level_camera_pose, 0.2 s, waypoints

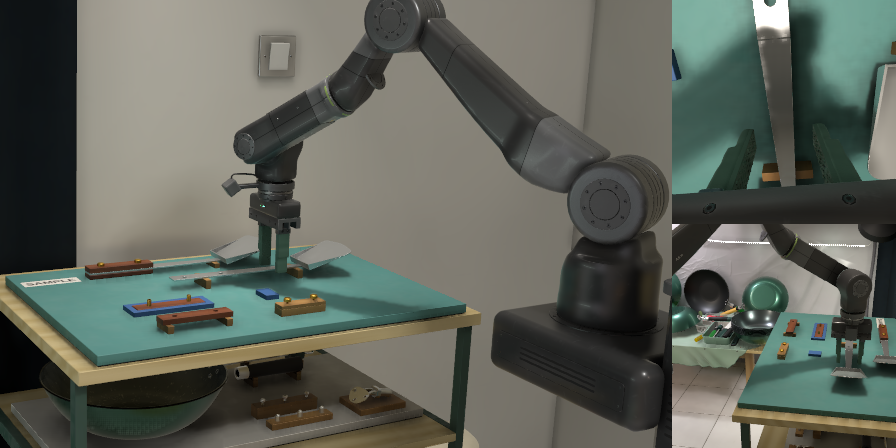R -89 518 1981, 1 100 0, -53 0 85, 50. Base. Camera 565, 1 22 98, 100 -5 0
R478629745501600500447500585050 B500500500

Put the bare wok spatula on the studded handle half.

R478630745500600500447500585050
